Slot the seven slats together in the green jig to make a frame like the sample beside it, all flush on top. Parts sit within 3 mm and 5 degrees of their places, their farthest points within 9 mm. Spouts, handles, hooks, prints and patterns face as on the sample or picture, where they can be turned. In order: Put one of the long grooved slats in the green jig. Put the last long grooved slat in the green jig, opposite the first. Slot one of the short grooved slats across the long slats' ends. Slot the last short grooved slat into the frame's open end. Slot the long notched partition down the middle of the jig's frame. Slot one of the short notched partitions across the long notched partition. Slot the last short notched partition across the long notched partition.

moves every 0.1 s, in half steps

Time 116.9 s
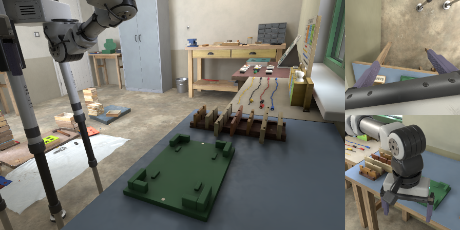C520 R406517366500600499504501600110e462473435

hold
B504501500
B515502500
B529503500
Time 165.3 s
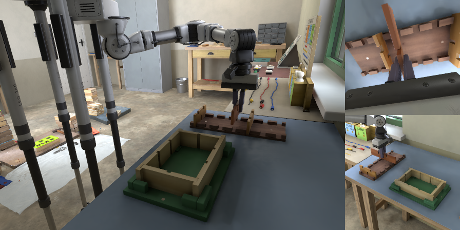C520 R556560427501600499410501543007e528495513

R470448461
R449474433
R431492412
R422500401
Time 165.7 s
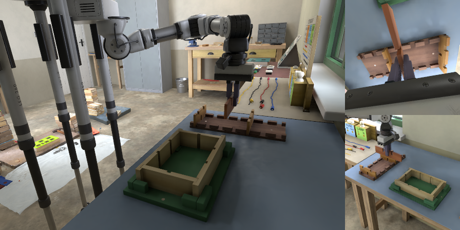C520 R546553414500600499410501543007e530491503

R422500401
R422500401
R423500398
R423500398
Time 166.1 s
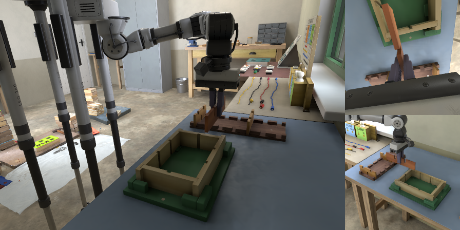C520 R529553393500600500410500543007e532490483

R422500401
R424502402
R429504407
R443512429
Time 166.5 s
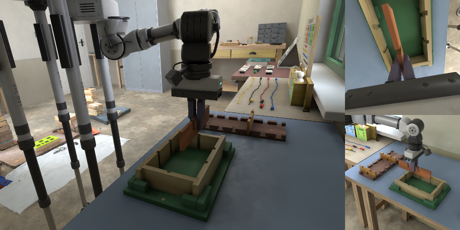C520 R513554372500600500410500543007e528490460

R461522451
R482524475
R494518492498500501500
R500508500
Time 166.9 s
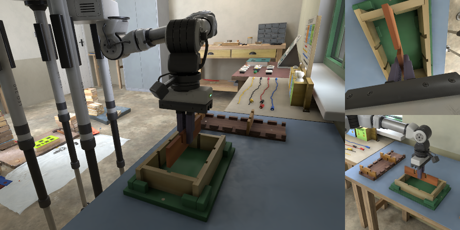C520 R508558365500600499410500543007e526493453

hold
hold
hold
R498506501501500497500
R497514499500500496500
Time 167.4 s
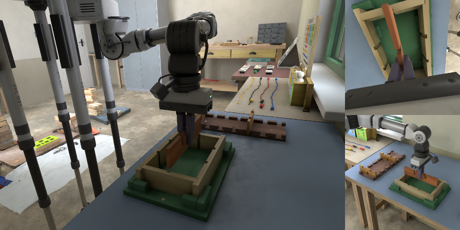C520 R508559365500600499410501543007e526493453

R497516499
R499514498
R500514500
R500518500
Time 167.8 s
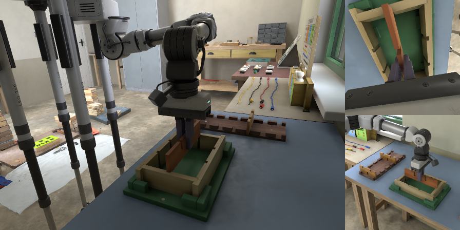C520 R508562365502600499410502543007e526494453

R500522500
R500526500
R500530500
R500534500
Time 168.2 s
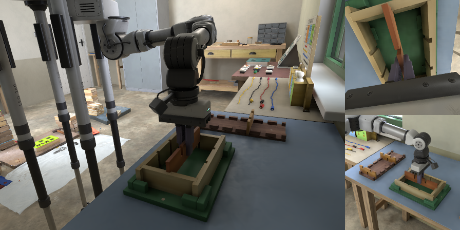C520 R508566365502600499410502543007e527496452

R500534500
R500534500
R500528500
R500522500
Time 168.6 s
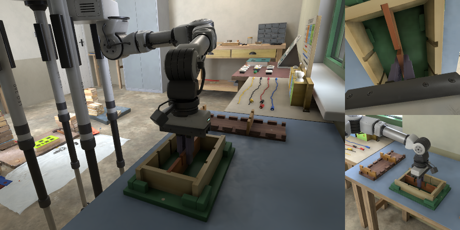C520 R508572365502600498410502543007e527499452

R501518502
R501520502
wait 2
R500512500500500500525e501510502
R500504500e501506502
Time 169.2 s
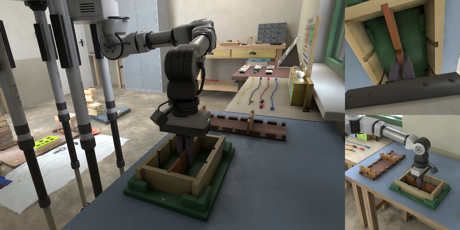C520 R508572365502600498410502543007e527500452

R500502500e501502502
hold
hold
hold
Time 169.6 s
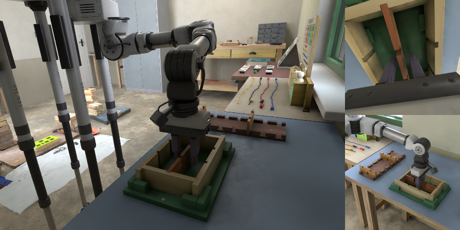C520 R508572365502600498410502543032e527500452

hold
R500482500
R501460502
R502440505
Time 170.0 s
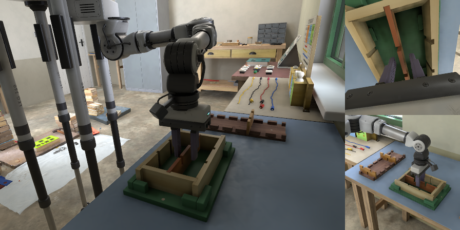C520 R508567365502600498410502543032e527498453

R505430515
R509448544
R516474576
R523492601501500502500
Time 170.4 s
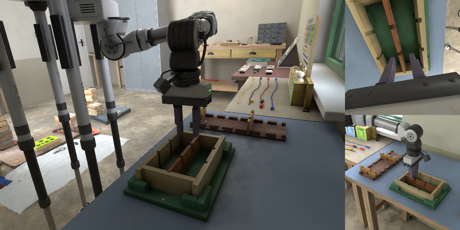C520 R510557377502600498410503543032e529491462

R525498618
R527500626
R527500626
R527500626503500501500e494502631
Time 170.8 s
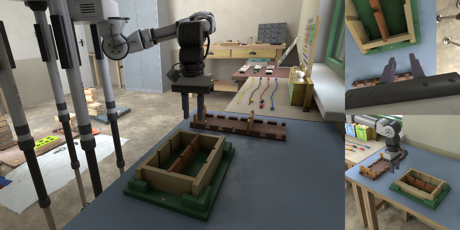C520 R516557403502600498410502543032e531489488

R527500626
R527500626
R525502622501500502500
R522510606
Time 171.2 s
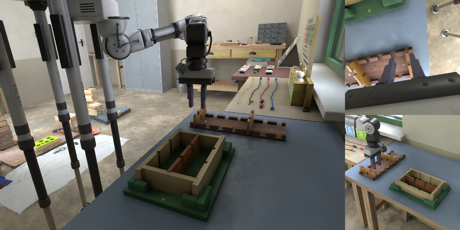C520 R521558429501600499410501543032e526490516

R516518582
R510520548
R504518520
hold
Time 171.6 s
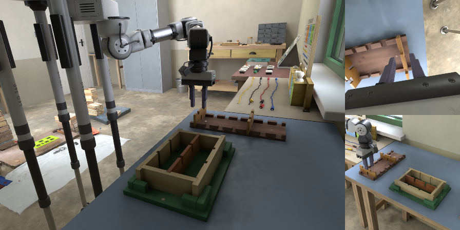C520 R523562438501600499410501543032e521492528

R500504500
hold
hold
R502514499
R502528499
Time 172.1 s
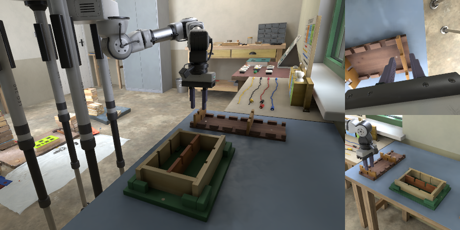C520 R523564438501600500410501543032e521492528

R502542499
R500546500
R500540500
R500526500
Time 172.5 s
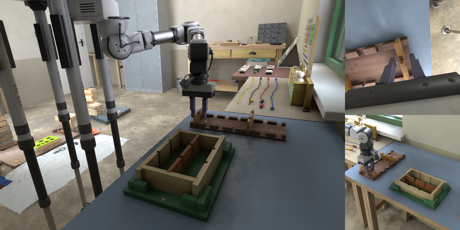C520 R524572438501600500410501543032e522497527

R500514500
hold
hold
R500498500500500500468
hold
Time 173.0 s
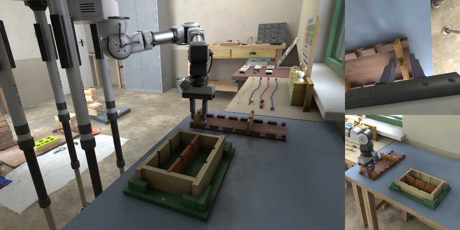C520 R524573438501600500410501543032e522497527

hold
hold
hold
hold
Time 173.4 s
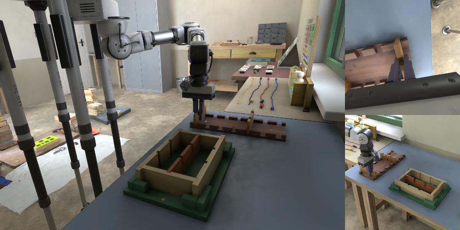C520 R524573438501600500410501543008e522497527

hold
hold
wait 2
R500484500
R500466500
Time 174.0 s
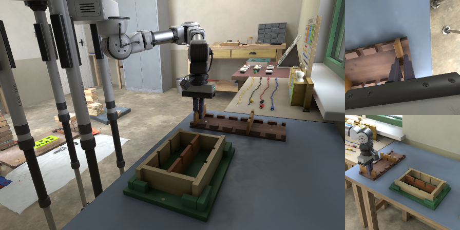C520 R524571438501600499410501543007e522497527

R500440500
R499424498501502502500
R497428484501512502500
R493444464500526500500
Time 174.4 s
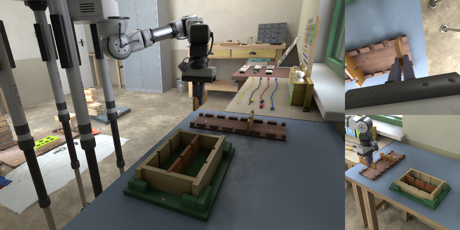C520 R523556436500600500412500548007e521490527

R483470436502546499500
R477490412502562499500
R473500398500570500500
R473502394500574500500
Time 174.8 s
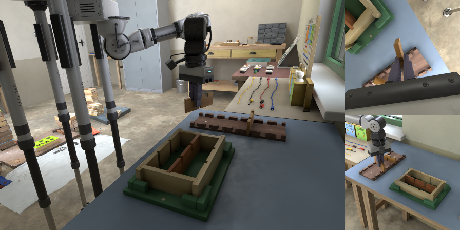C520 R518554417500600500443500582007e528489509

R473500394500576500500
R472500392497576499500
R470500393497576499500
R471502395499576498500
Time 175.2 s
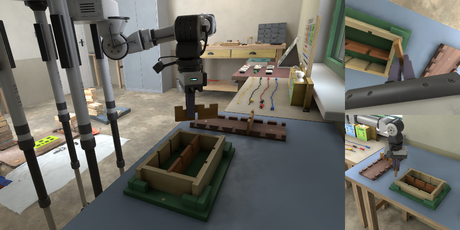C520 R512554394501600500496500600007e532492485

R474502396500574500500
R475504404498568501500
R479514428497552499500
R486522454499534498500
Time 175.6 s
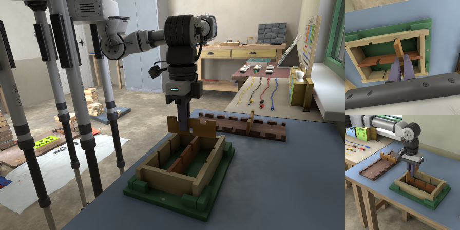C520 R507556376501600499539500592007e530495464

R495522478500518500500
R499518494
hold
hold
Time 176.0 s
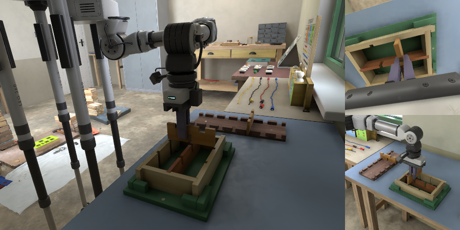C520 R507559374501600499543500590007e530497462

R500500500
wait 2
R502504499
R502508499500498500500
R502510499
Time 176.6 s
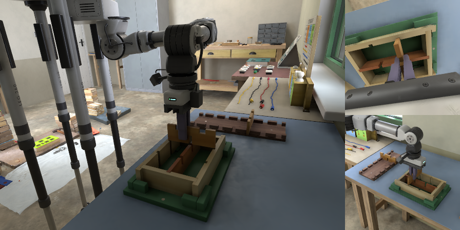C520 R507560374501600499543500590007e530497461

R500512500
R500514500
R500518500
R500524500501500502500
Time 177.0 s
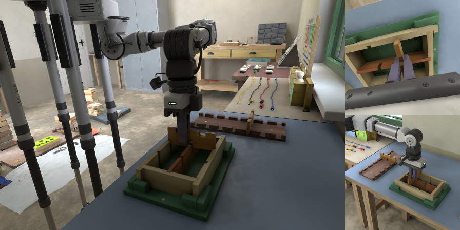C520 R507562374502600499543500590007e530498461

R500530500
R500536500
R500540500
R500542500
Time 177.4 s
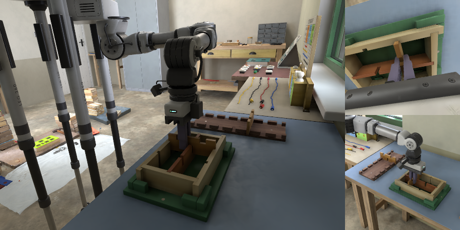C520 R508567374502600499543501590007e530501461

R500540500
R500534500
R500526500
R500520500
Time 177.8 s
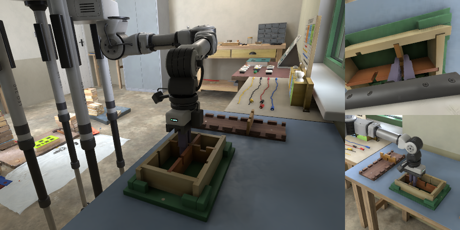C520 R508572374500600499543501590007e530503461

R500518500
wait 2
R500510500500500500525
R500504500
hold
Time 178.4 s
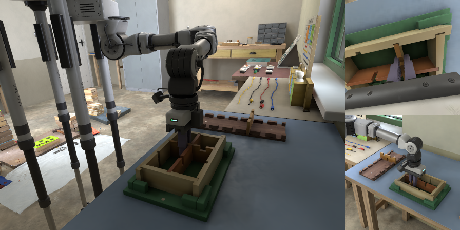C520 R508572374500600499543500590017e530503461

R500502500
hold
hold
hold
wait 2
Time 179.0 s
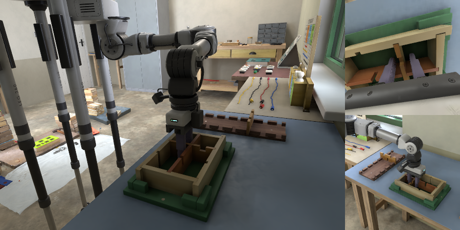C520 R508572374500600499543501590032e530503461

R500482500
R500464500e501488506
R503442503500498500500e500478504
R510432509500492500500
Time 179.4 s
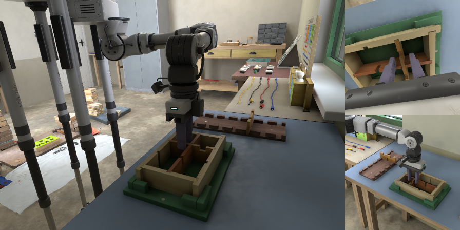C520 R508563374500600499542501591032e530501462

R535446524500474500500
R556474543500454500500
R581492561500438500500
R595498572500428500500
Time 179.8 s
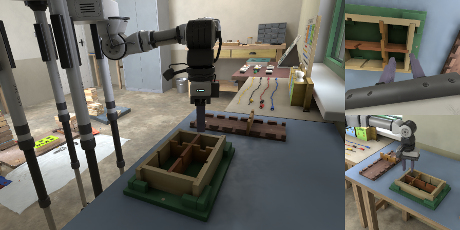C520 R521557385501600499507501600032e532496472

R599500577501422502500
R599500577501420502500
R601502576500422500500
R601502576502422499500
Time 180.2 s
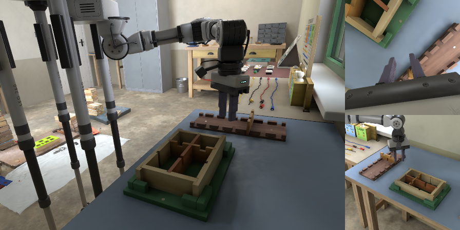C520 R543557401500600499450501587032e532495489

R600502578502422499500
R596502576502424499500
R583510564500436500500
R563518549500450500500
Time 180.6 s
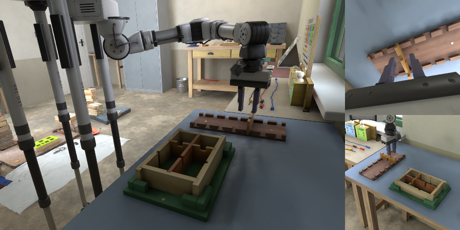C520 R562559416500600499414500551032e531495500

R536520528500470500500
R516516511
R503510501
R500504500501500497500
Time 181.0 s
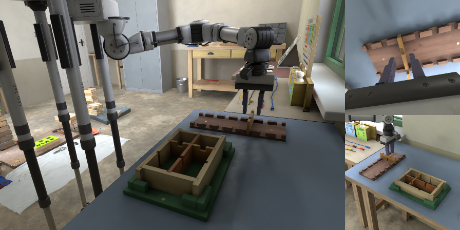C520 R565562418500600499410500543032e531497502

hold
R500500500500500500500
R500502500
R498512501
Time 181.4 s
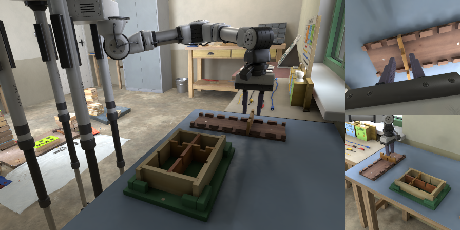C520 R565562418500600500410500543032e531497502

R498526501
R498540501
R497544499499500498500
R497536499
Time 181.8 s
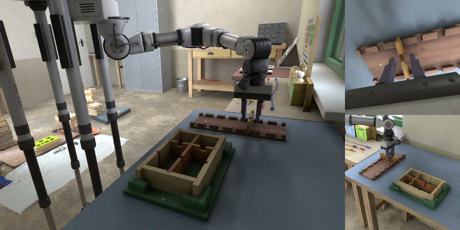C520 R565570418501600499410501543032e531500502

R498526501
R500514500
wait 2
R500498500500500500468
hold
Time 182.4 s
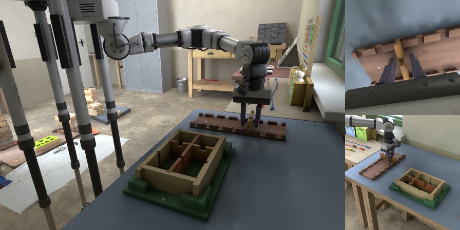C520 R565573418501600499410501543032e532502502

hold
hold
hold
hold
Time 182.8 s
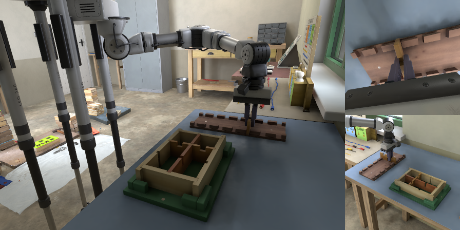C520 R565573418501600499410501543008e532502502

hold
hold
R500484500
R500464500
R500438500
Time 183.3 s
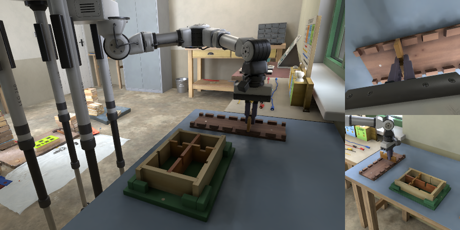C520 R565569418501600499410501543007e531500502

R497424499500502500500
R485428487500510500500
R467446471501522502500
R444472448501540502500
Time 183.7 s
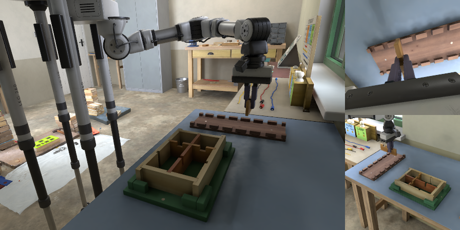C520 R561555415501600499413501550007e531493501

R426490430500554500500
R413500420500560500500
R409500418500562500500
R408500416500564500500
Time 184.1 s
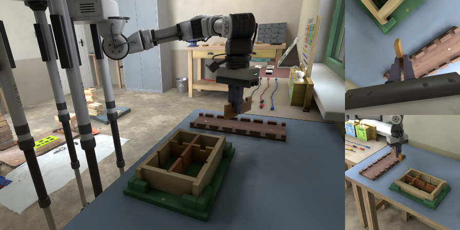C520 R544554399501600499442501581007e532493489

R410500415500564500500
R409500418500564500500
R409500418500564500500
R409500418500562500500
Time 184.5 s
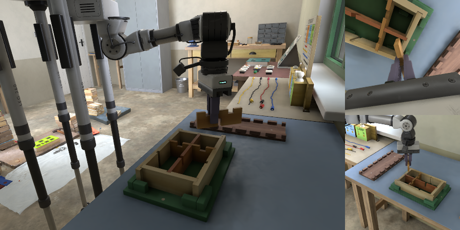C520 R524554381501600500486501599007e531493471

R411500417499562503500
R413502420499562503500
R418504427500558500500
R436514443499544498500
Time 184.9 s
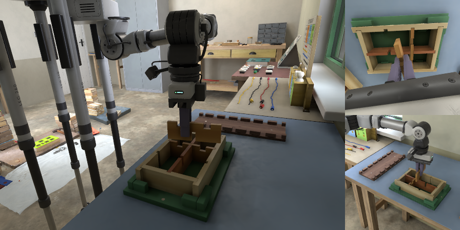C520 R506554364500600500530500595007e526495452

R459522461500528500500
R480522480498514501500
R493518494
hold
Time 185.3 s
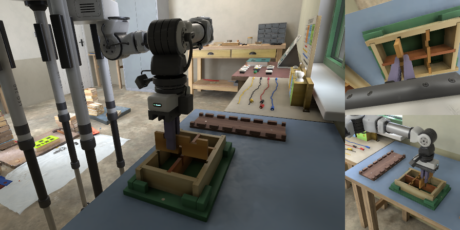C520 R500558359500600499543501590007e524498446

hold
hold
hold
R501506502
R501510502502500499500
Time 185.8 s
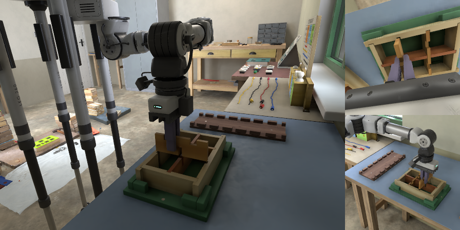C520 R500559359500600499543501590007e524498447

R501512502
R500512500
R500514500
R500518500501500502500
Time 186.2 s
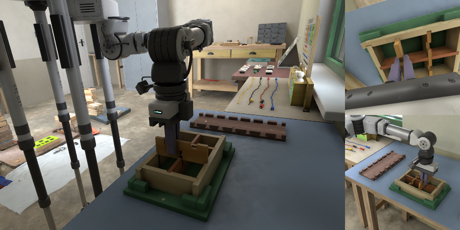C520 R500562360500600500543500590007e524499446

R500524500
R502528499
R502530499
R502534499
